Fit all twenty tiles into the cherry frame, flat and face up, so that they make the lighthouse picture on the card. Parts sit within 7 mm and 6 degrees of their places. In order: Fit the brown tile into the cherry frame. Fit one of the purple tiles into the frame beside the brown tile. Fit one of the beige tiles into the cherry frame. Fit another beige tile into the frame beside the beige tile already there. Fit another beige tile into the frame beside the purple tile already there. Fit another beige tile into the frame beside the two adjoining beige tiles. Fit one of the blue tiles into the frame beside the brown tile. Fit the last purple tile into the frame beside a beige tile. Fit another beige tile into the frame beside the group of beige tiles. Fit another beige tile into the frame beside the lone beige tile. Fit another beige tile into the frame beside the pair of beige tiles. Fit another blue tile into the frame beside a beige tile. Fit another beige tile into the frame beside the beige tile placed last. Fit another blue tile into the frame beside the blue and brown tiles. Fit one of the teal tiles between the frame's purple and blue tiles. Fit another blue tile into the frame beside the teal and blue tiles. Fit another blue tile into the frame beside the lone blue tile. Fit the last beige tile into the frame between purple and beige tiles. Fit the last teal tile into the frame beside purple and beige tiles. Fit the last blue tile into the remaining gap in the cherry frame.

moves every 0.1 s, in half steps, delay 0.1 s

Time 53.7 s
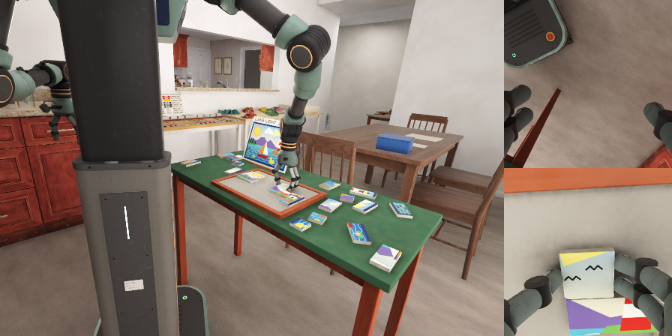C518 R538601497500600499570500428047t500468646i512532647m488532647e538480449 L334562489500600500403500525103t500561645i512441647m488441647e343512411

R496470501500496500500t500496500i500505500m500505500
R482458512502478500500t500488500i500512500m500511500
R460456525502458500500t500481500i500518500m500518500
R430470543500448500500t500475500i500524500m500524500
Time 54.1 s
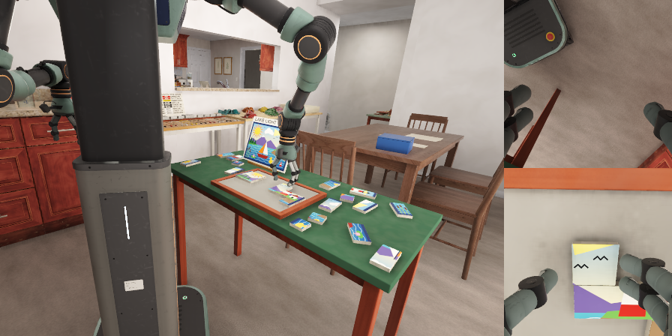C518 R534593500500600500580500440068t500457646i512543647m488542647e543473452 L334562489500600500403500525103t500561645i512441647m488441647e343512411

R405488560500450500500t500481500
R394498569500454500500i500511499m500511499
R392498571500458500500
R392498571500462500500
